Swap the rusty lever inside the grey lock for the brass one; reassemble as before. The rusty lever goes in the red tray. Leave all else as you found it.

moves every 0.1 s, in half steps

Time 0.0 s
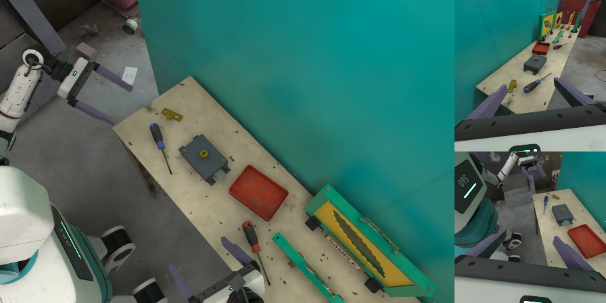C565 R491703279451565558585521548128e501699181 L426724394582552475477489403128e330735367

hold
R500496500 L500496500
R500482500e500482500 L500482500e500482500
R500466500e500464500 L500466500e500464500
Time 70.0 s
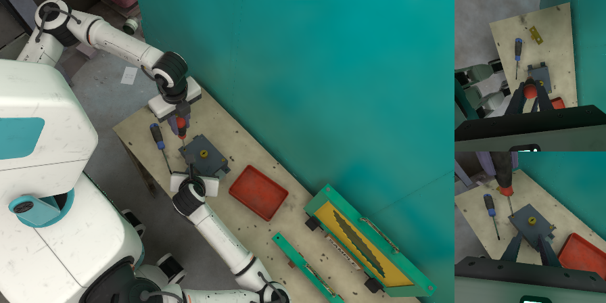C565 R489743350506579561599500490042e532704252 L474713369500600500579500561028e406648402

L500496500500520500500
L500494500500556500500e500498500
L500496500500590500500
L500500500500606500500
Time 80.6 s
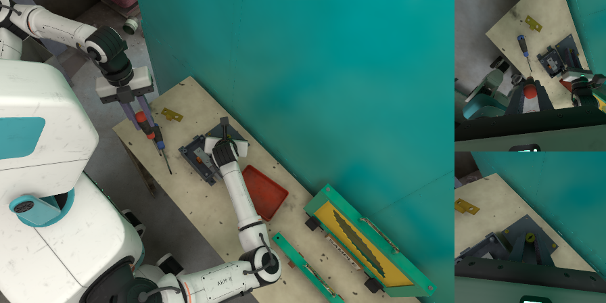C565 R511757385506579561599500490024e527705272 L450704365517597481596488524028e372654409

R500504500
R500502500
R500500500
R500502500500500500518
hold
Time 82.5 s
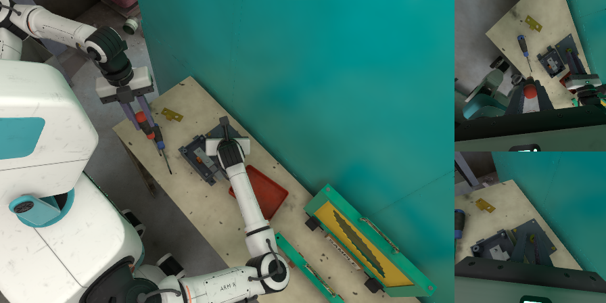C565 R507749382494577563600501509020e531701268 L450703365517597480596488524028e372654409

R473490479504466502500
R471492477504464502500
R474490477506464503500
R474488477506466503500
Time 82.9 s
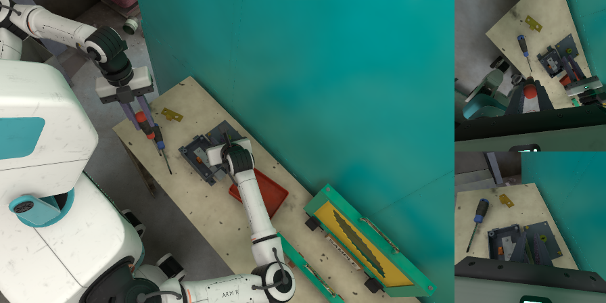C565 R501747378478575562595501532020e533699263 L450703365517597480596488524028e372654409

R474488477504466502500
R474490477504464502500
R474490477506466503500
R474492477506468503500
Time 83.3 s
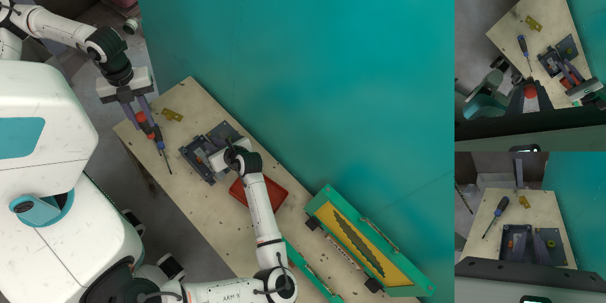C565 R496744373461572557584501555020e534698260 L450704365517597481596488524028e372654409

R480504481504474502500
R488516487503480500500
R492528494
R496534498500496500500
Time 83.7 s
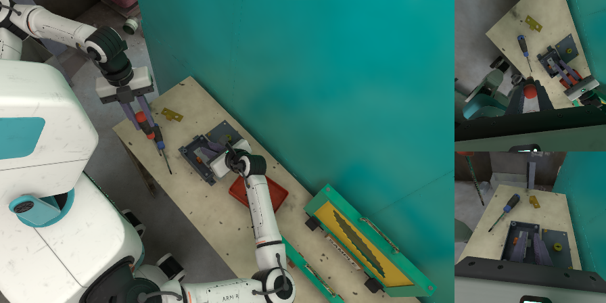C565 R492748370453571553574500567020e533700260 L450703365517597481596488524028e372654409

R499532499
R500526500
R500518500
R500510500
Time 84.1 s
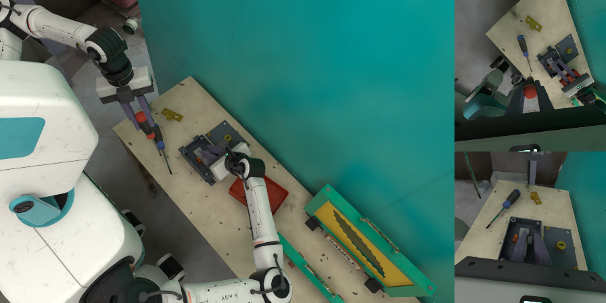C565 R492753370452571552574500567020e532702260 L450703365517597481596488524028e372654409

hold
hold
R500500500500500500480
hold
hold
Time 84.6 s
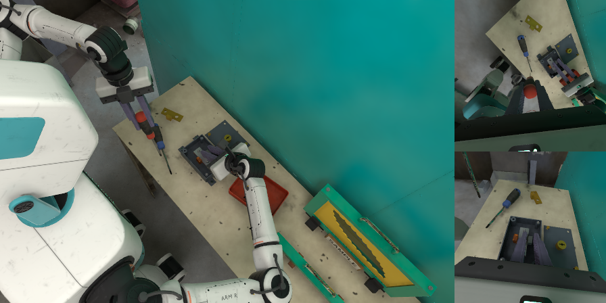C565 R492753370452571552574500567011e532702260 L450703365517597481596488524028e372654409

hold
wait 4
R500496500
R500490500
R500480500
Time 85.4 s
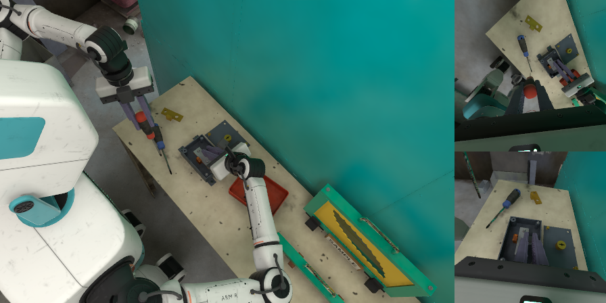C565 R492753370452571552574500567010e532702260 L450704365517597481596488524028e372654409

R500474500
R500468500
R500466500
R500472500
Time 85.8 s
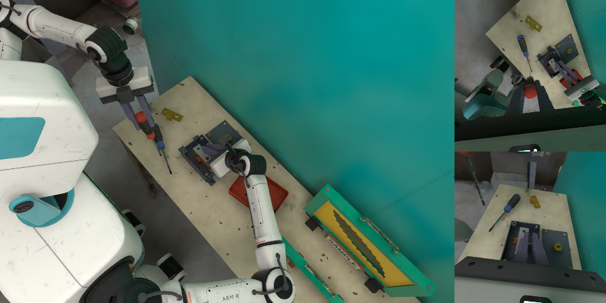C565 R492746370452571552574500567010e534699260 L450703365517597481596488524028e372654409

R500480500
R500490500
hold
hold
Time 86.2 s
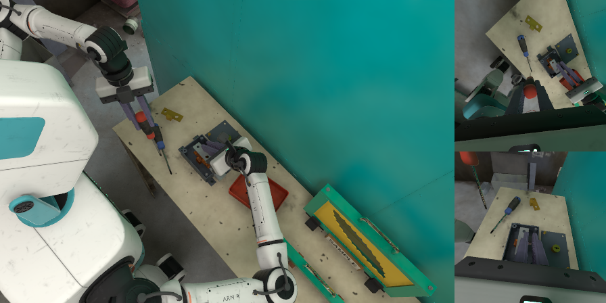C565 R492744370452571552574500567010e534698260 L450703365517597481596488524028e372654409

R495500491
R486500478
R472500460e507492466
R460500444
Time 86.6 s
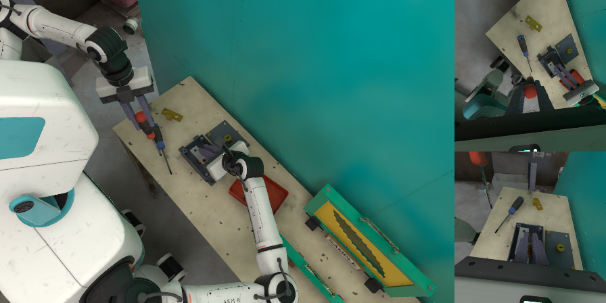C565 R489744365453571552574500567010e535698256 L450703365517597480596488524028e372654409

R451498431
R446500422
R450508427
R459516443
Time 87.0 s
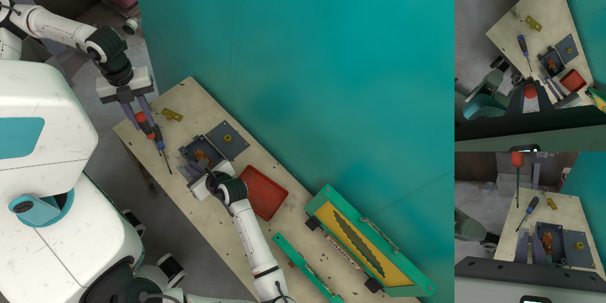C565 R478744350453571553575500567010e535697243 L450703365517597480596488524028e372654409

R474528465
R485536481
R495540491
R500540497
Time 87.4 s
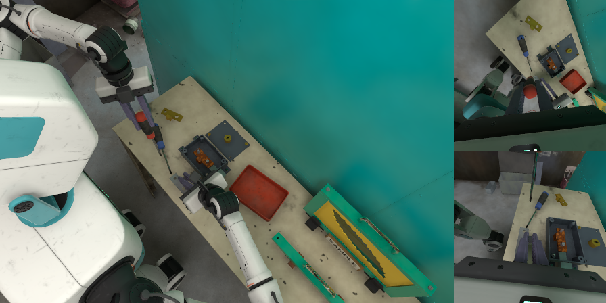C565 R474752344452571552574500567010e534700239 L450704365517597481596488524028e372654409

R500534500
R499522501
R500514500
R500508500500500500511
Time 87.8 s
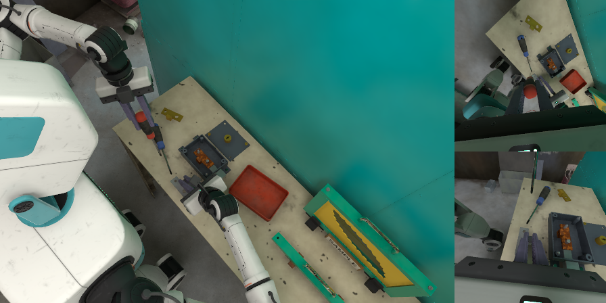C565 R474757344452571552574500567010e532702239 L450703365517597481596488524028e372654409

hold
R500500500
hold
hold
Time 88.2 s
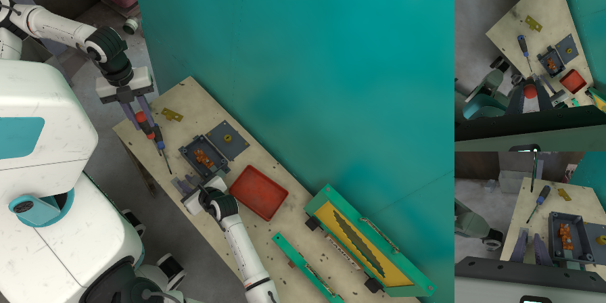C565 R474758344452571552574500567021e532702239 L450703365517597481596488524028e372654409

hold
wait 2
R500492500
R500484500
R503472503499500499500
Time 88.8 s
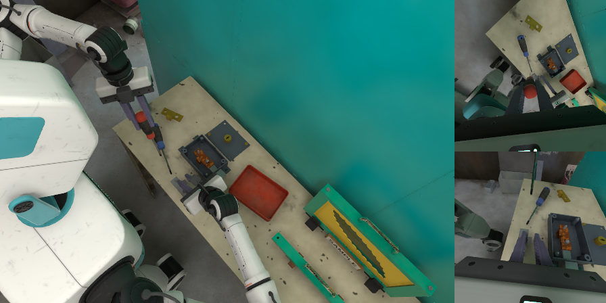C565 R474756344452571552574500567021e533701239 L450703365517597481596488524028e372654409

R508464512497500497500
R515462529495500494500
R526466547492500491500
R536474564488500489500
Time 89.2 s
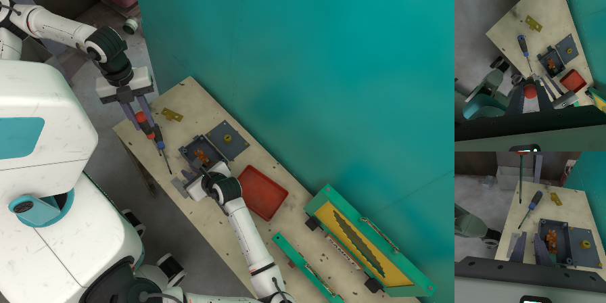C565 R479747352456576549574500567021e535699247 L450703365517597481596488524028e372654409

R540482569486500488500e507478588
R532496557489500491500
R522512537493500493500
R512526519496500496500
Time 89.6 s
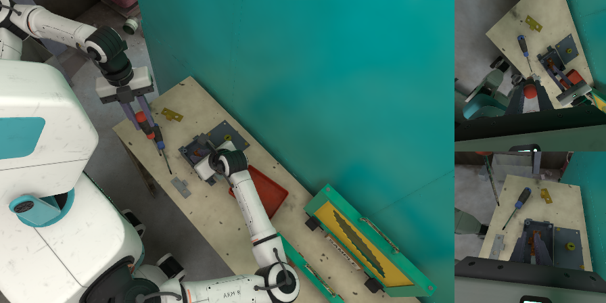C565 R485747362460581543574501567021e535696262 L450704365517597481596488524028e372654409

R505532506
R500530500
R500524500
R500516500
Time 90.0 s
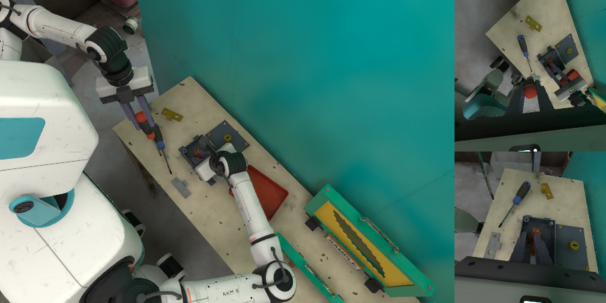C565 R485754363461582542574500567021e534698263 L450703365517597481596488524028e372654409

R500510500
hold
hold
R500500500500500500479
hold
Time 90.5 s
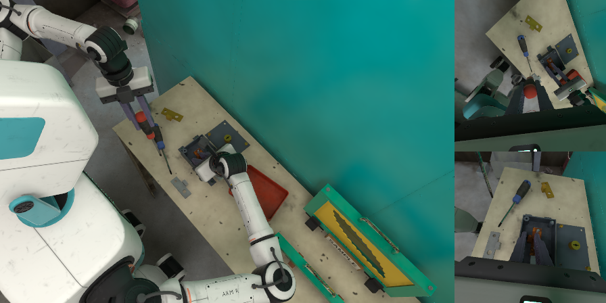C565 R485755363461582542574500567021e534699263 L450703365517597481596488524028e372654409

hold
hold
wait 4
R500496500
R500492500
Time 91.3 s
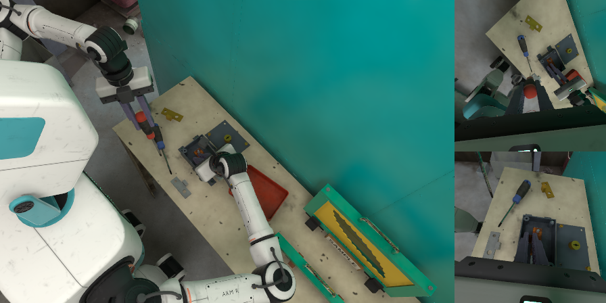C565 R485755363461582542574500567010e534699263 L450703365517597481596488524028e372654409

R500486500
R500480500
R501472499
R503466497500502500500
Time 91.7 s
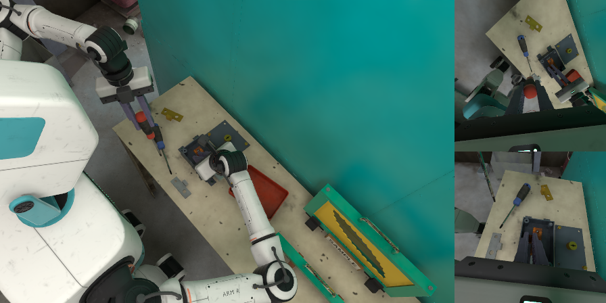C565 R485750363461582542574500567010e534697263 L450703365517597481596488524028e372654409

R515466492500506500500
R529472482500510500500
R550482471500516500500
R567490461500522500500
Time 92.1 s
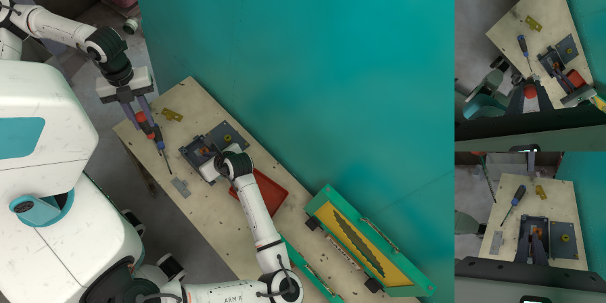C565 R492744359465582545579500561010e537694257 L450703365517597480596488524028e372654409

R579498453500526500500
R585504448500528500500
R588504448500528500500
R588504448500528500500
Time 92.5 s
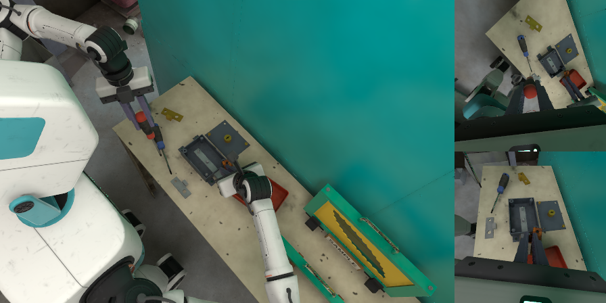C565 R510745348475582551590500543010e538690239 L450703365517597480596488524028e372654409

R586504449500528500500
R579508450500526500500
R564508461500522500500
R545510473499516499500
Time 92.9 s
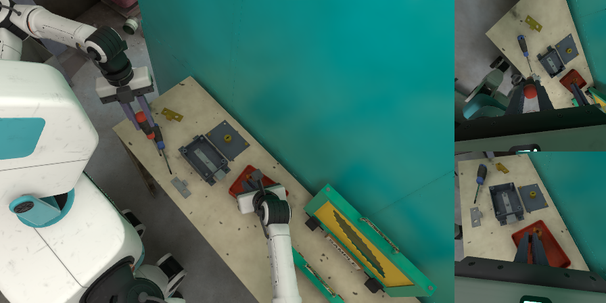C565 R525746339484582555596500527010e536686225 L450703365517597480596488524028e372654409

R526512484499510499500
R513510494
hold
hold
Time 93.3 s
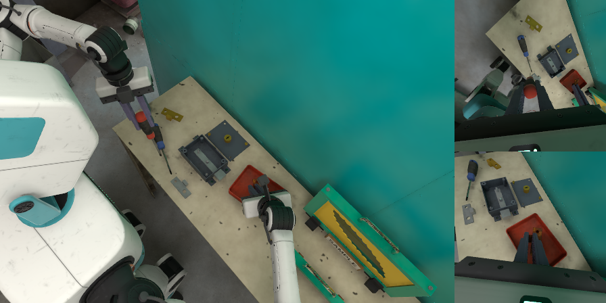C565 R531748336488582556598500521010e535685223 L450703365517597481596488524028e372654409

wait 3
R499498501
Re503492500
hold
hold
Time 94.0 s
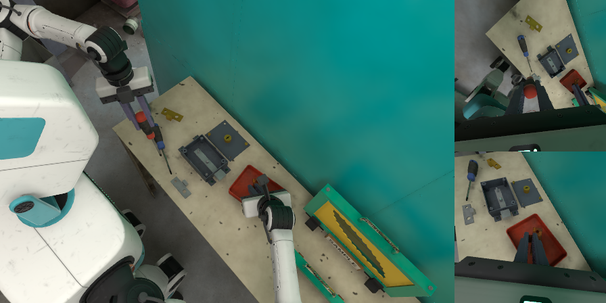C565 R530748336488582556598500521010e536685224 L450704365517597481596488524028e372654409

hold
R501506499
R501514499
R499526499
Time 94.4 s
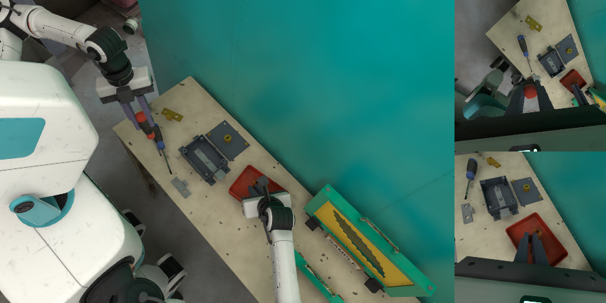C565 R531749336488582556598500521010e535685224 L450703365517597481596488524028e372654409

R499532499
R500530500
R500524500
R500516500
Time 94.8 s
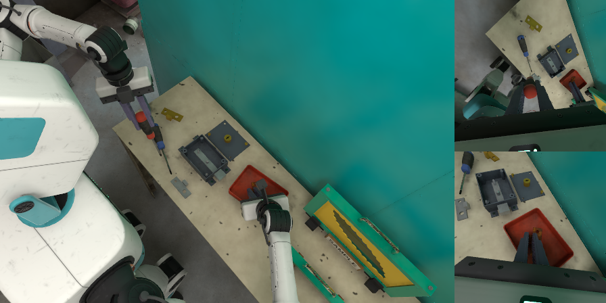C565 R531756336488582556598500521010e535687224 L450703365517597481596488524028e372654409

R499508501500500500511
hold
hold
hold
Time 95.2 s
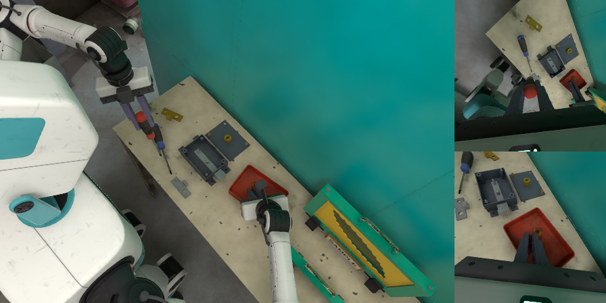C565 R530757336488582556598500521019e535688224 L450703365517597481596488524028e372654409

hold
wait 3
R500494500
R500486500
R499476501
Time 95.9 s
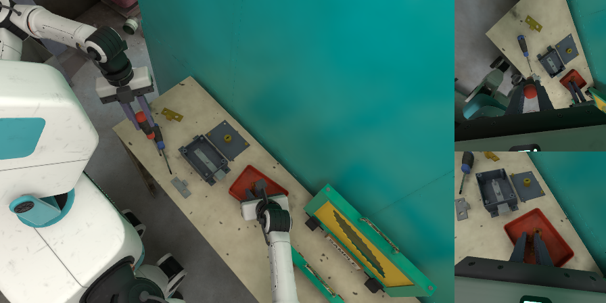C565 R530755336488582556598500521021e535687224 L450703365517597481596488524028e372654409

R494470505500498500503
R482468519501494501500
R466470534503488503500
R448480550503480503500
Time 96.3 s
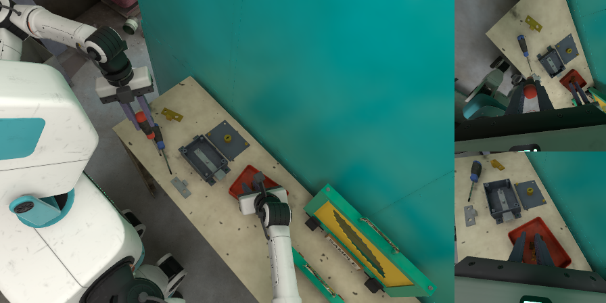C565 R526749340484581556597501526024e536687227 L450703365517597481596488524028e372654409

R436492563504476502500
R428498570506474503500
R425498573504472504500
R425498573506472503500
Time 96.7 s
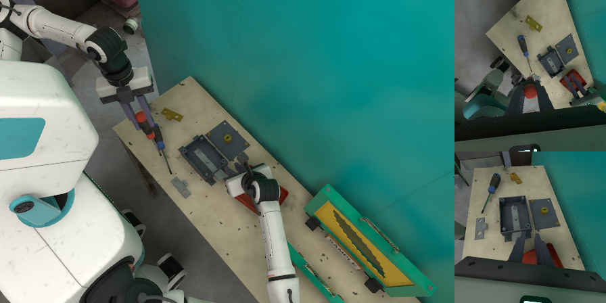C565 R511748355471579554590502544024e537693243 L450703365517597481596488524028e372654409

R424498571506472503500
R424500571506472503500e487514590
R425498573506472503500
R425498573506472503500
